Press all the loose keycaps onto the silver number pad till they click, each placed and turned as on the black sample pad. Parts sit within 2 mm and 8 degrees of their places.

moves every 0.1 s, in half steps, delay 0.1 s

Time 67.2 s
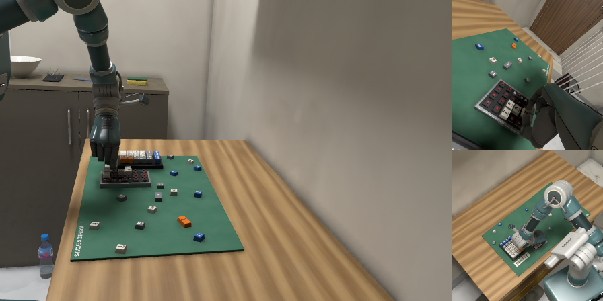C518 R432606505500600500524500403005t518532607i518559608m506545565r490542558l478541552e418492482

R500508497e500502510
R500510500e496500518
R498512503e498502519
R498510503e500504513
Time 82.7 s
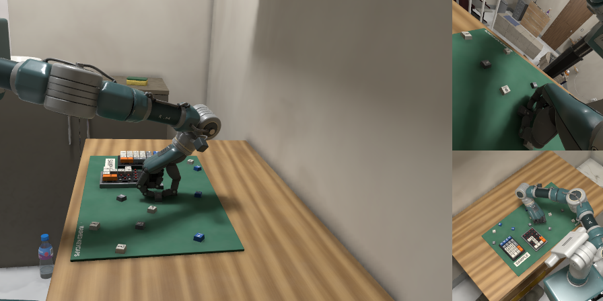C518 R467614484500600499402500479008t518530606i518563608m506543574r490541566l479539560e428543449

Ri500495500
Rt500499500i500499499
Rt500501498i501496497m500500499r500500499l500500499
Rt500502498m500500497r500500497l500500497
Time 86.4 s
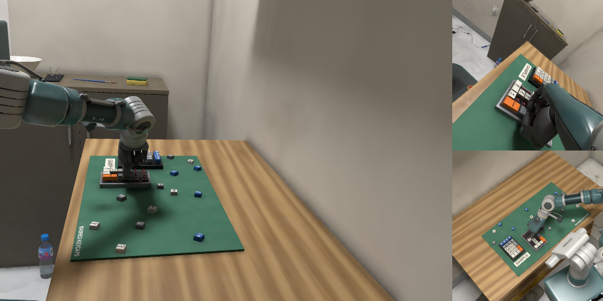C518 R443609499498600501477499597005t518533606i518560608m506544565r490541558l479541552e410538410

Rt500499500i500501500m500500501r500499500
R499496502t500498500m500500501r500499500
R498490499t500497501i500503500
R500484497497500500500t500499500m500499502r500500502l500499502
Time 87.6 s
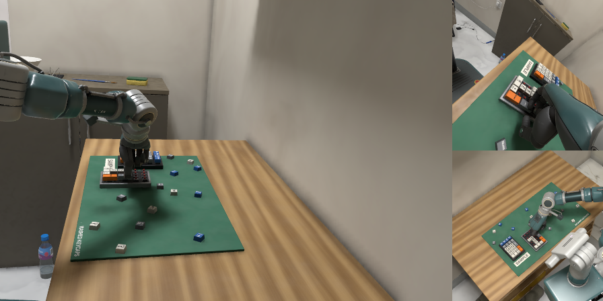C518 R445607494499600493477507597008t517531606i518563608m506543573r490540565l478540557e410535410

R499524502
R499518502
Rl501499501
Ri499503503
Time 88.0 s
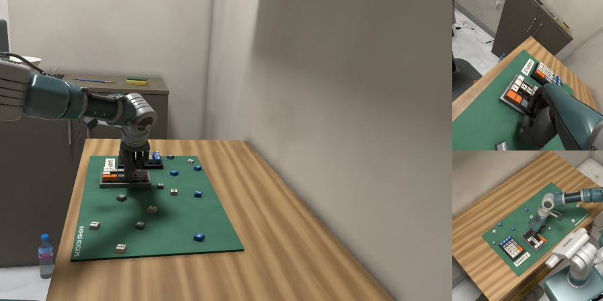C518 R445609495499600493477506597007t517531606i518561605m506543574r490540566l478540559e411536411

Ri499504503
R497510498i499504504
R497498498i499505504
R498484496
R497476485498490499500i499504503
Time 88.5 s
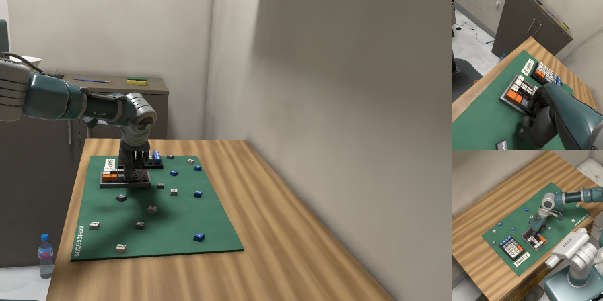C518 R445608494499600493477507597008t517531606i518564608m506544574r490540566l479539560e410535411

R493474467498476499500i500500501
R491482437499456502500i500498499
R488494412500438503500e484504482
R487500398503426505500i500498498e487506487
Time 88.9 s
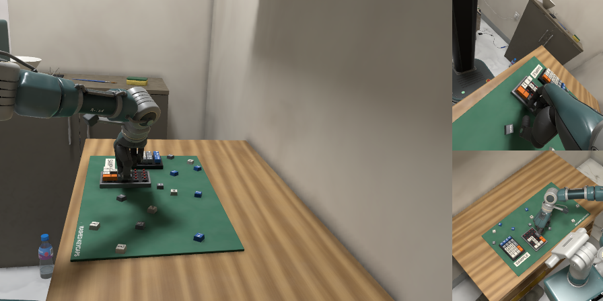C518 R444604484501600493455507589009t517531606i517565609m506544574r490540566l479539560e408535408

R486500395503424505500e489504488
R486500395502424504500e492500491
R488500393502424504500e489502491
R488502396501426506500e493498492
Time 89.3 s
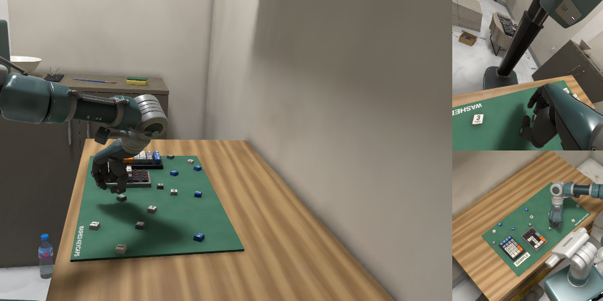C518 R441605462501600497415503552008t517531606i518564608m506544574r490540566l479539560e404535404

R488512406501432506500
R491528431502450504500
R495540458500468503500
R498538480499484502500
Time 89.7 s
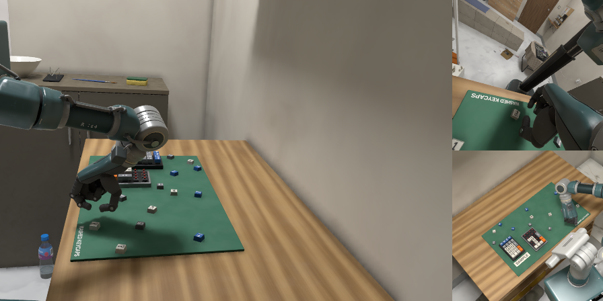C518 R439608444499600500401499512008t517531606i518564608m506544574r490540566l479539560e402536402

R498526496
R497516500
R499512502498500499500
R499506502
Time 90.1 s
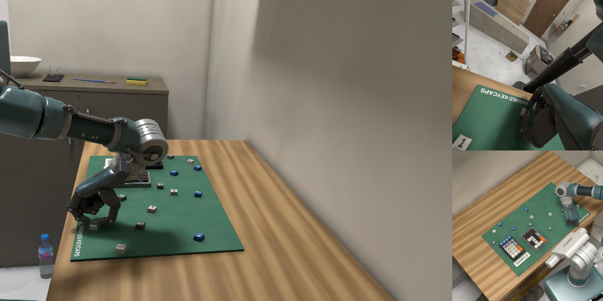C518 R439614442499600499400499508008t517531606i518564608m506544574r490540566l479539560e403539403

hold
hold
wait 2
R499498502498498499500
hold
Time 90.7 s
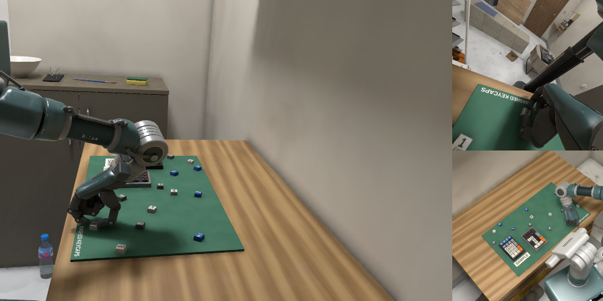C518 R439615442499600499400499507008t517531606i518564608m506544574r490540566l479539560e403539403

hold
Rt500502500i500497500
Rt500504500i501495500
hold
Rt500503500i501495500
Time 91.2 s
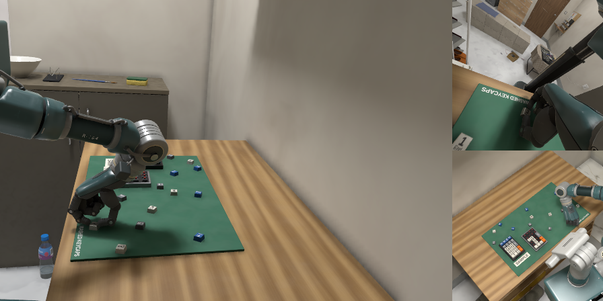C518 R440615442499600498400499507005t518532606i518561608m506544574r490540566l479539560e403539403

Rt500500499i500498499
Rt500502498i500496498m500500498r500501498l500500498
R499498502m500500497r500500497
R497488500t501505498i501496498m500500497l501500497
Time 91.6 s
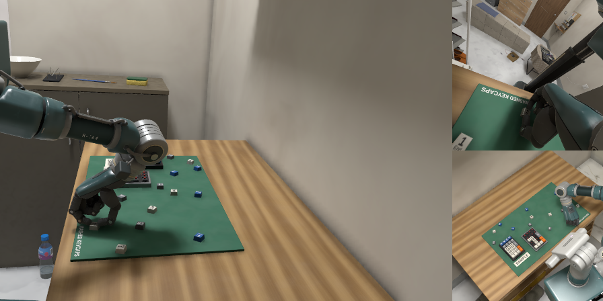C518 R440614442499600498400500507005t517532606i518560608m506544573r490540565l479539559e403539403

R498476503500502500500m500500497r500500497
R496472512500514500500m500500497r500500497l501501497
R495476522500530500500m500500497r500500497
R495484539501552498500e489494491
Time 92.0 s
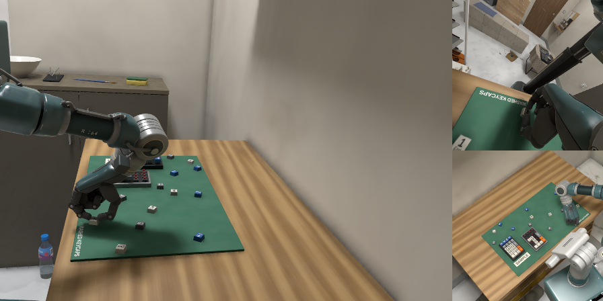C518 R439611443499600498401499511004t518533607i518560608m507544569r490540562l479539556e402538402

R493490553501574498500m500500497r500501498l500500498e482496484
R493492563501586498500e472502478
R492492565501590498500e466506473
R493490566501590498500m500501498r499501499l500501499e461498472
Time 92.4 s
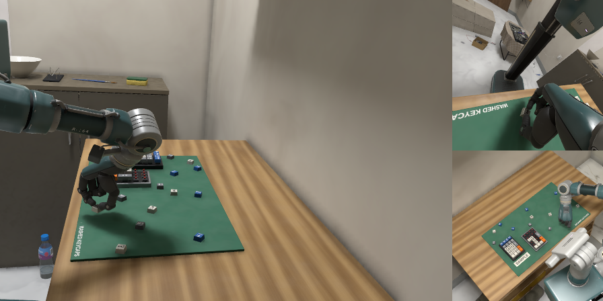C518 R439608453499600498417500556004t518533607i519560608m507544566r491540559l479540553e398537399

R491492567503590500500e463496473
R493492566503590500500
R492492565501590498500r500501499
R493492561501584498500
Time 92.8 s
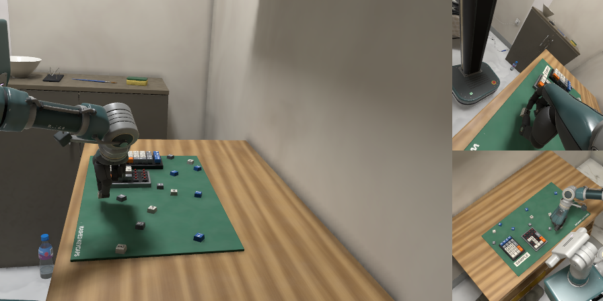C518 R437607467498600499469501595005t518533607i519560608m507545564r490541558l479541553e391536394

R494494556501576498500
R495494552501568498500
R493494548501562498500e503484502
R492494545501558498500e511494506
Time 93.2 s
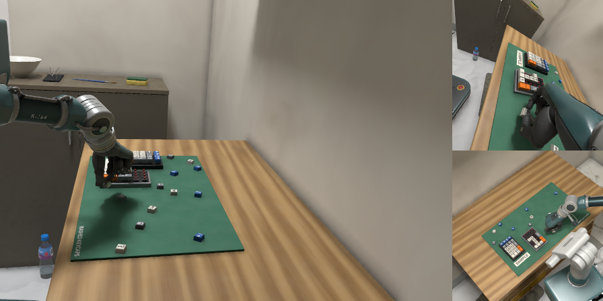C518 R436606479498600499525501597005t518533607i519560608m507545564r490542558l479541552e388535392

R494494543501558498500
R492496545500560500500
R494496549500564500500
R495496552501568498500e537590534
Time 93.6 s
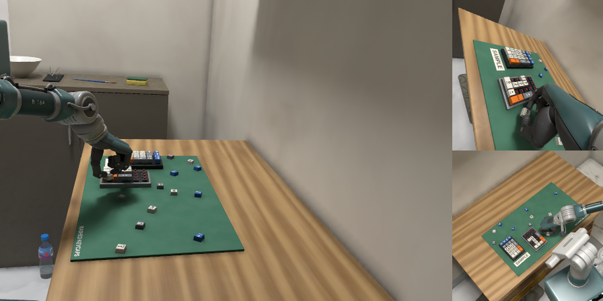C518 R435605488498600500563502578005t518533607i519560608m507545564r490542558l479541552e392535394

R495498555501574498500e550604553
R494502549501574498500
R496508540501554498500
R497512523500530500500
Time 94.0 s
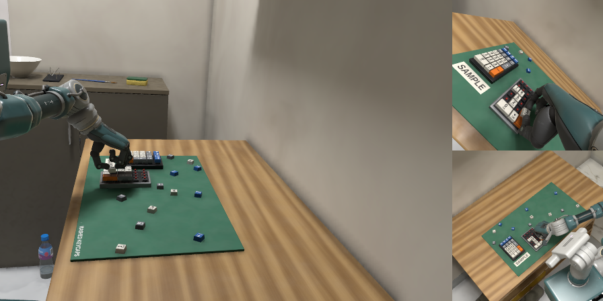C518 R434604498498600501592501538005t518533607i519560608m507545564r490542558l479541552e403550405

hold
hold
hold
hold
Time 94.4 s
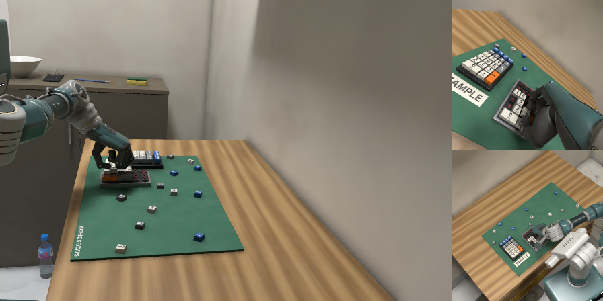C518 R434606501498600502597501525005t518533607i519560608m507545564r490542558l479541552e407553410

R499506502498504499500
R499512502498506499500
R499512502500504500500
R499510502
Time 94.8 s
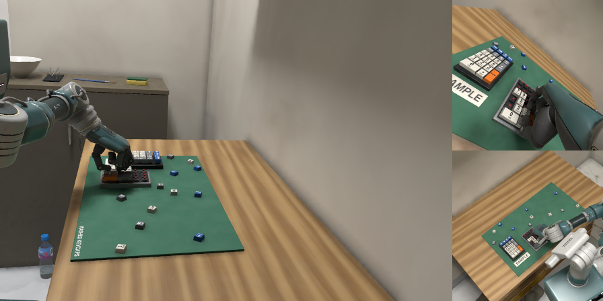C518 R434608501499600501597501523005t518533607i519560608m507545564r490542558l479541552e408554411

hold
hold
hold
R498500503t500502499i500498499
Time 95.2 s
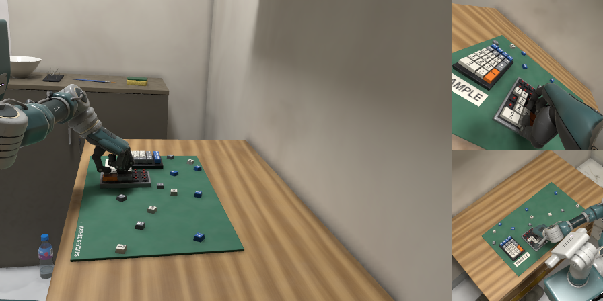C518 R434609501499600501597501523005t518533607i519560608m507545564r490542558l479541552e407555411

Rt501500500i500499500
R499498502t500499500i500501500
R499494502t500498500i500502500
R497490500t500497500i500503500
